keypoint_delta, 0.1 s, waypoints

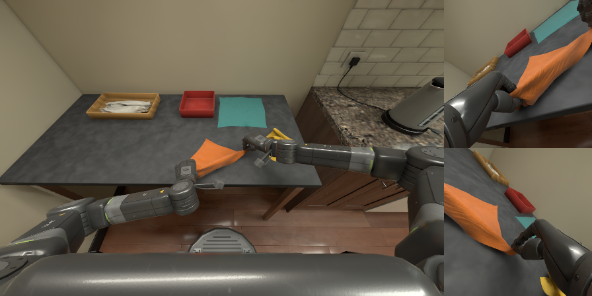R 112 552 418, -20 94 28, -54 -34 77, 0, tips 12 46 123, 21 47 125, 8 54 127, -13 47 122, -28 49 109. L -120 561 291, -6 96 27, 20 28 -94, 0, tips 14 -45 123, 22 -52 126, 4 -46 125, -13 -47 122, -28 -49 109. Base. Head 0 53. Camera 593, 0 80 60, 100 0 0

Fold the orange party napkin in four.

R500499501501502497496499504t508532481i497482490m497486492r500501500l500501501 L500500499500500502500500502t505470483i497524489m501509495r500500500l500500500 B501500500
